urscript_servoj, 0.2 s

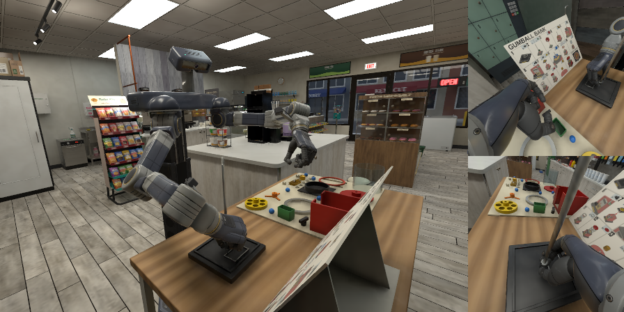R joints 60 61 -53 47 88 -100 -59, 476 -400 942, -31 28 -91, 67 75 0, 9, tips 14 34 124, 24 58 125, 7 57 126, -10 40 65, -21 39 58. L joints 3 89 -79 52 100 -60 13, 584 -134 1104, -29 -30 -91, -76 65 3, 13, tips 17 -27 106, 18 -67 107, 6 -44 74, -10 -40 66, -21 -39 60. Torso joints 632. Base. Camera 769 -852 1314, -49 84 -22, 87 49 -4
servoj([1.0538, 1.0608, -0.9288, 0.8270, 1.5322, -1.7459, -1.0267]) # right
rq_move(232) # right
set_thumb([0.014, 0.034, 0.124]) # right
set_index([0.024, 0.058, 0.125]) # right
set_middle([0.007, 0.057, 0.126]) # right
set_ring([-0.010, 0.040, 0.065]) # right
set_little([-0.021, 0.039, 0.058]) # right
servoj([0.0582, 1.5579, -1.3738, 0.9051, 1.7377, -1.0425, 0.2226]) # left
rq_move(220) # left
set_thumb([0.017, -0.027, 0.106]) # left
set_index([0.018, -0.067, 0.107]) # left
set_middle([0.006, -0.044, 0.074]) # left
set_ring([-0.010, -0.040, 0.066]) # left
set_little([-0.021, -0.039, 0.060]) # left
set_torso([0.632])
set_base([0.000, 0.000, 0.0000])

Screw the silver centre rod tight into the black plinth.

servoj([1.2511, 0.8992, -0.9279, 1.1506, 1.4299, -1.5500, -0.6392]) # right
rq_move(255) # right
set_thumb([0.017, 0.045, 0.120]) # right
set_index([0.023, 0.054, 0.124]) # right
set_middle([0.005, 0.050, 0.123]) # right
set_ring([-0.010, 0.040, 0.062]) # right
set_little([-0.020, 0.040, 0.055]) # right
servoj([0.0588, 1.5562, -1.3743, 0.9045, 1.7374, -1.0413, 0.2206]) # left
set_thumb([0.018, -0.026, 0.107]) # left
set_middle([0.006, -0.044, 0.073]) # left
set_ring([-0.010, -0.041, 0.065]) # left
